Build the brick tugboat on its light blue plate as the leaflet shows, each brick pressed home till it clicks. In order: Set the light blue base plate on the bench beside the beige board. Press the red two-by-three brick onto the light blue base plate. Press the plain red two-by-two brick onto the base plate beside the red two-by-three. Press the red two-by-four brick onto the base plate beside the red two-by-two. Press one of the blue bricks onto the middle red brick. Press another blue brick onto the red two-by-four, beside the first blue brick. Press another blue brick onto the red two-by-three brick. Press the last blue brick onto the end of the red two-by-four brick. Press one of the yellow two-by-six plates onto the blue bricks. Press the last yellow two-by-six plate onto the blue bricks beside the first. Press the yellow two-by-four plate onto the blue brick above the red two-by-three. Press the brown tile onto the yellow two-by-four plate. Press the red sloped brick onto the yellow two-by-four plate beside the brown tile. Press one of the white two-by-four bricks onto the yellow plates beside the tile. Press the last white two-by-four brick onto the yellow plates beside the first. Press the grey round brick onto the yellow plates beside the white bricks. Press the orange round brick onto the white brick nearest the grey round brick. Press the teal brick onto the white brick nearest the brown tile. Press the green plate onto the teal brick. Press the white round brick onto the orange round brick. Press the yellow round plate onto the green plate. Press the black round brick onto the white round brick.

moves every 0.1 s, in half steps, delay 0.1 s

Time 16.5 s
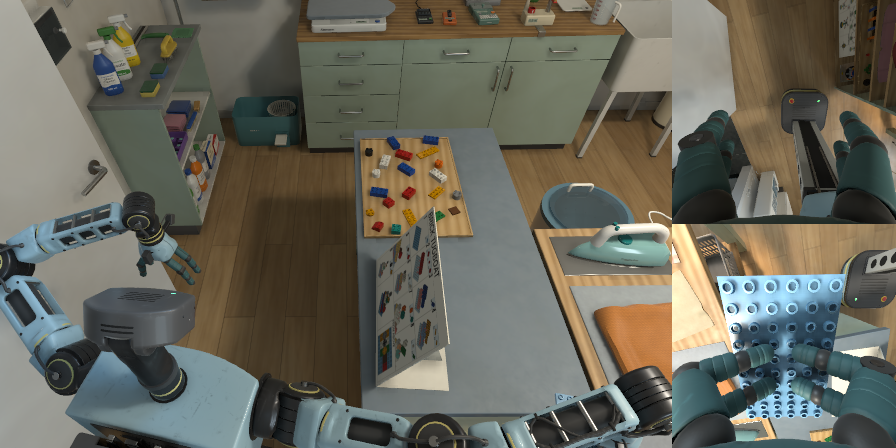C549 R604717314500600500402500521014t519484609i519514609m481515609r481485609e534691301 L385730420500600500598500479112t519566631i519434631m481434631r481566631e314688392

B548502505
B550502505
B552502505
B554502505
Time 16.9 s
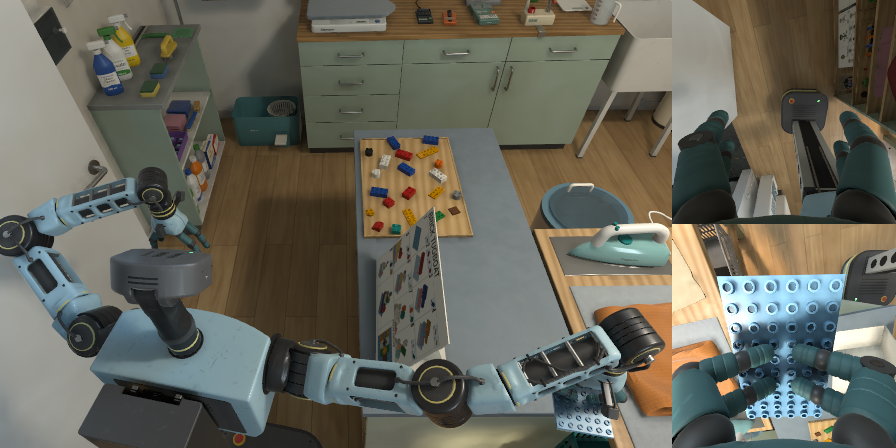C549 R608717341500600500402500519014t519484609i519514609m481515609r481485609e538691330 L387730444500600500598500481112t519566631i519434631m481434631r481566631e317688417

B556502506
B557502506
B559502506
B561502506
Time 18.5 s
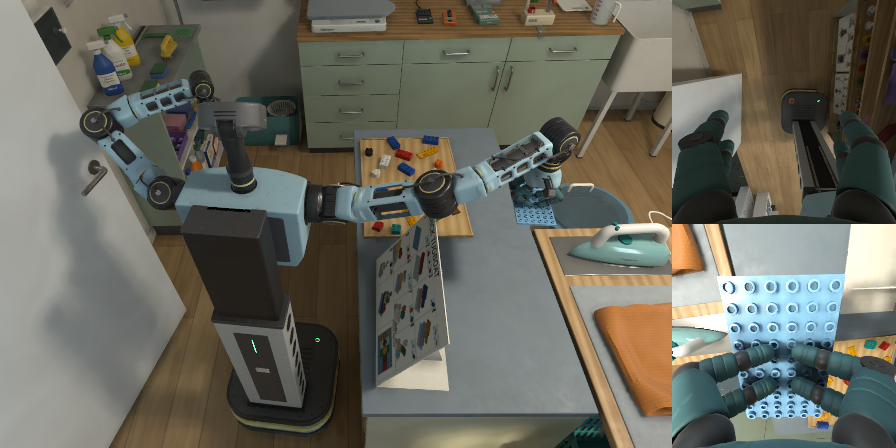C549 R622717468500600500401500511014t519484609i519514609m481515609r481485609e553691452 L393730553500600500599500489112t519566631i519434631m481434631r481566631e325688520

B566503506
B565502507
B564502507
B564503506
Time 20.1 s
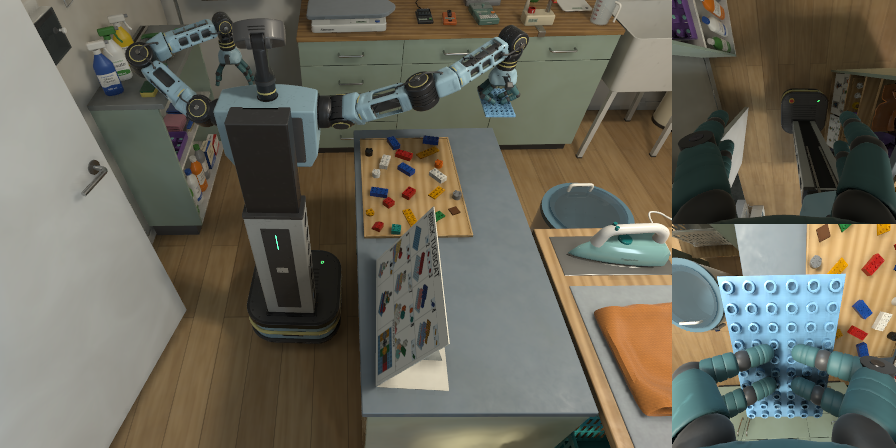C549 R625717583500600500400500504014t519484609i519514609m481514609r481485609e557691561 L391730651500600500600500496112t519566631i519434631m481434631r481566631e325688614

B538501504
B535501504
B532501503
B530501503
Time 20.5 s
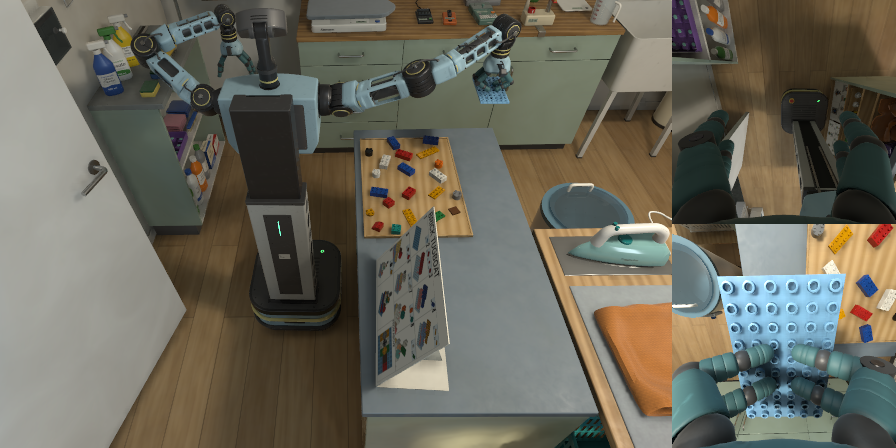C549 R625717601500600500400500503014t519484609i519514609m481514609r481485609e557691578 L390730667500600500600500497112t519566631i519434631m481434631r481566631e324688628

B527501503
B524501502
B520501502
B517501502
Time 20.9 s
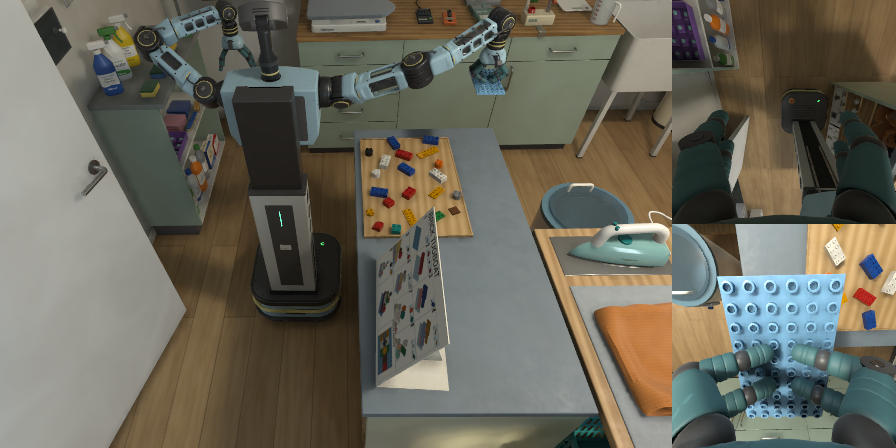C549 R624717613500600500400500502014t519484609i519514609m481514609r481485609e557691590 L389730677500600500600500498112t519566631i519434631m481434631r481566631e324688638

B514500501
B511500501
B508500501
B505500501
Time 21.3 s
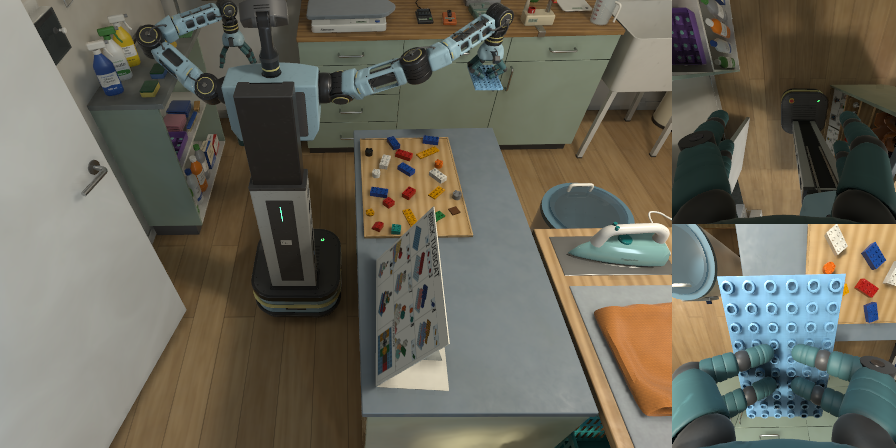C549 R624717619500600500400500502014t519484609i519514609m481514609r481485609e557691596 L389730682500600500600500498112t519566631i519434631m481434631r481566631e324687643

hold
hold
hold
hold
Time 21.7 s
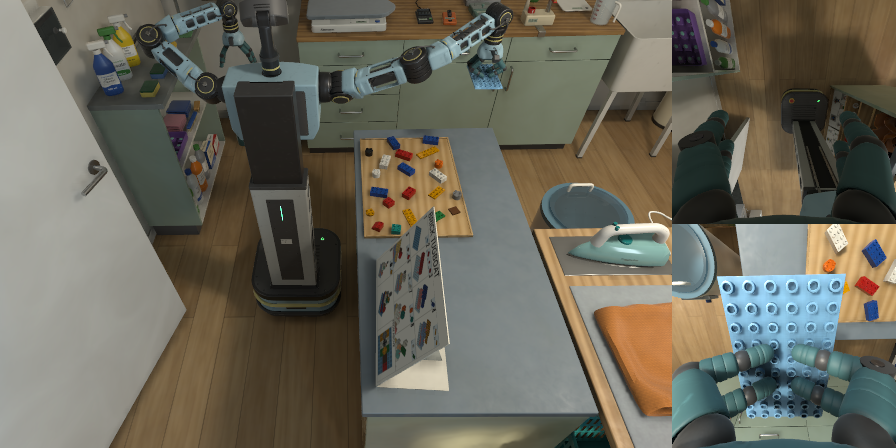C549 R624717619500600500400500502014t519484609i519514609m481514609r481485609e557691596 L389730682500600500600500498112t519566631i519434631m481434631r481566631e324688643

hold
R497520499
R499544496e500520468
R500584494e499532449
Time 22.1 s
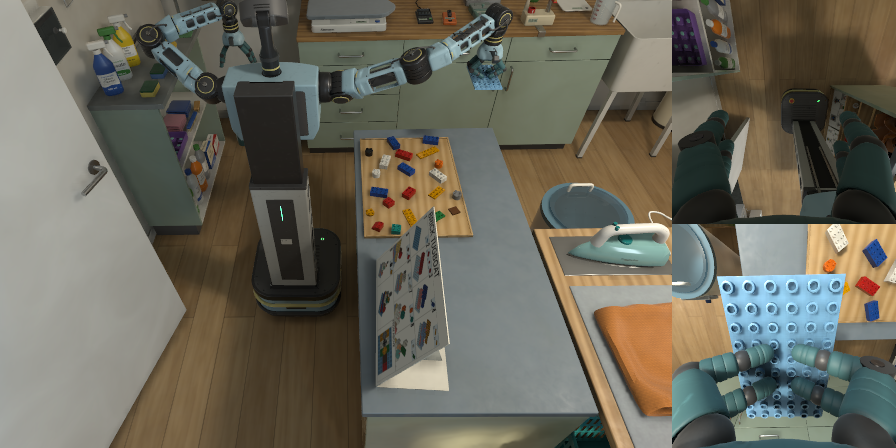C549 R624718619500600500400500502014t519484609i519514609m481514609r481485609e557691596 L389730682500600500600500498112t519566631i519434631m481434631r481566631e324688643

R499620492e498542439
R499652492m500494498e495550438
R497672493
R497682493
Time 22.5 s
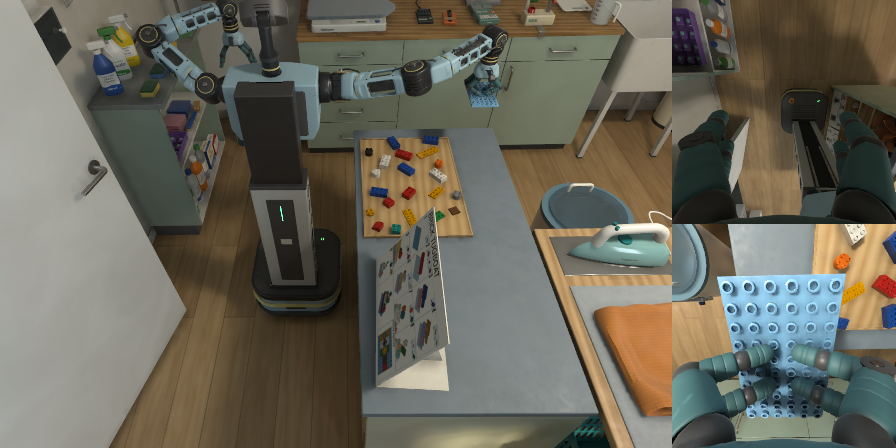C549 R625742618500600499400500502014t519484609i519514608m481514609r481485609e557699585 L389730682500600500600500498112t519566631i519434631m481434631r481566631e324687643

R497682493
R497672493
R497654493
R497620493
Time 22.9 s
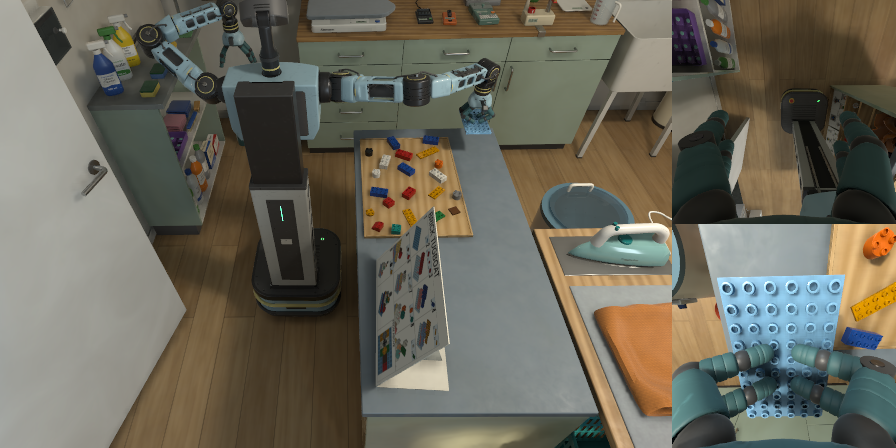C549 R625768618499600500400499502014t519484609i519514608m481514610r481485609e558705582 L389730682500600500600500498112t519566631i519434631m481434631r481566631e324688643

R498586494
R498548494
R499522496
hold
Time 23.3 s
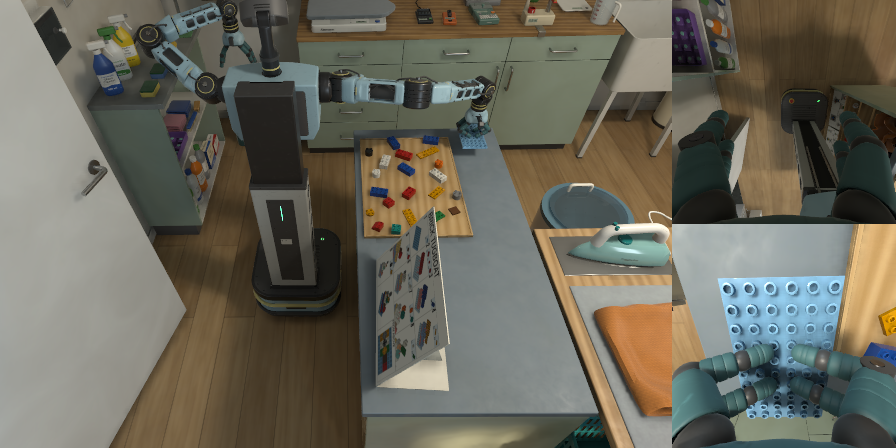C549 R625782617499600500400499502014t519484609i519514608m481514610r481485609e559710583 L389730682500600500600500498112t519566631i519434631m481434631r481566631e324688643

hold
hold
R490506502501500497500
R481514505
R469526510499500496500
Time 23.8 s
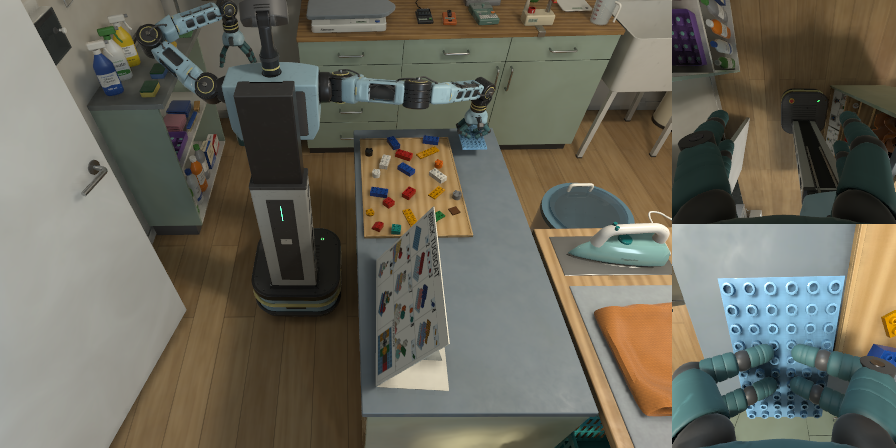C549 R625782617500600500400500502014t519484609i519514608m481514610r481485609e558710583 L389730682500600500600500498112t519566631i519434631m481434631r481566631e324687643

R466534511
R474544510
R484548504
R494544500502500499500i500493495m500495495
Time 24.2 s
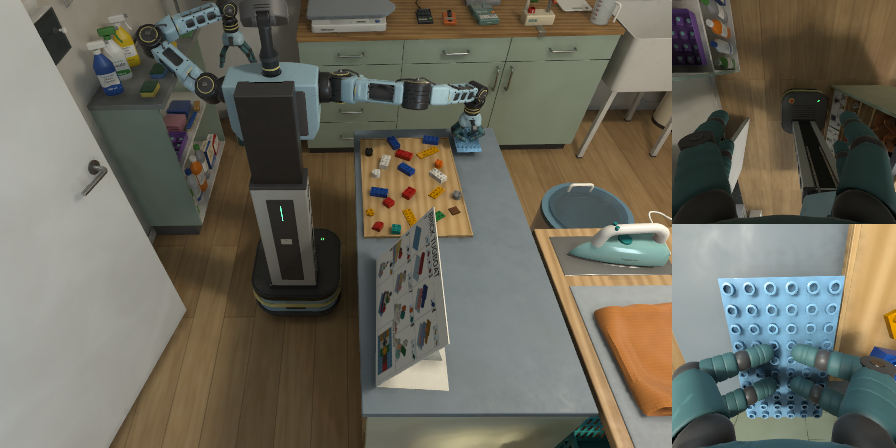C549 R620788619502600499400502502014t519484609i519514608m481514610r481485609e558709581 L388730682500600500600500498112t519566631i519434631m481434631r481566631e324687643

R496536500
hold
R497508499
Rt500503498i500495497m500497498r500504498
